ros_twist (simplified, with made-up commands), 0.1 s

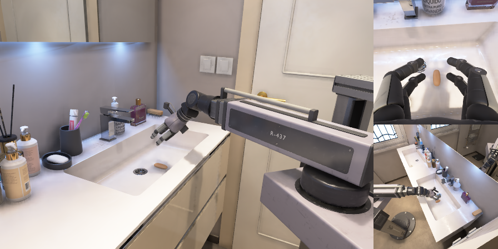R 306 -622 851, 45 -51 -74, -74 -67 0, 46, tips 19 -31 146, 18 31 147, -18 31 147, -18 -31 147. Camera 578 396 1260, -34 -89 -31, -94 34 5

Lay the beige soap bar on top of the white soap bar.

twist: {linear: {x: -0.001, y: 0.001, z: -0.108}, angular: {x: 0.00, y: 0.00, z: 0.00}}
gripper: {position: 0.045}
thumb: {thumb_x: 0.000, thumb_y: 0.000, thumb_z: 0.000}
index: {index_x: 0.000, index_y: 0.000, index_z: 0.000}
middle: {middle_x: 0.000, middle_y: 0.000, middle_z: 0.000}
ring: {ring_x: 0.000, ring_y: 0.000, ring_z: 0.000}
